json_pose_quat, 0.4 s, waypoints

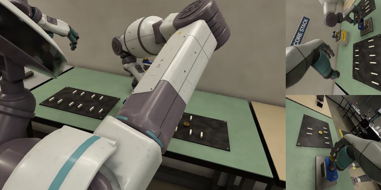R 727 -74 961, -1 1 -100, -45 -89 -1, 16, tips 13 37 152, 33 77 154, 8 69 151. L 684 298 1145, 50 27 -82, -65 75 -15, 68, tips 22 -14 154, 30 -102 155, 6 -102 155. Base. Camera -98 -341 1412, 86 27 -44, 34 -94 9
{"right": {"position": [0.727, -0.074, 0.961], "rotation": [0.005, -0.973, 0.231, 0.006], "gripper": 0.016, "thumb": [0.013, 0.037, 0.152], "index": [0.033, 0.077, 0.154], "middle": [0.008, 0.069, 0.151]}, "left": {"position": [0.684, 0.298, 1.145], "rotation": [0.296, -0.355, 0.886, 0.035], "gripper": 0.068, "thumb": [0.022, -0.014, 0.154], "index": [0.030, -0.102, 0.155], "middle": [0.006, -0.102, 0.155]}, "base": [0.000, 0.000, 0.000]}

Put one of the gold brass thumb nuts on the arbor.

{"right": {"position": [0.729, -0.075, 0.959], "rotation": [0.005, -0.974, 0.228, 0.005], "gripper": 0.031, "thumb": [0.019, 0.029, 0.152], "index": [0.033, 0.087, 0.154], "middle": [0.008, 0.086, 0.153]}, "left": {"position": [0.685, 0.298, 1.144], "middle": [0.006, -0.103, 0.155]}}
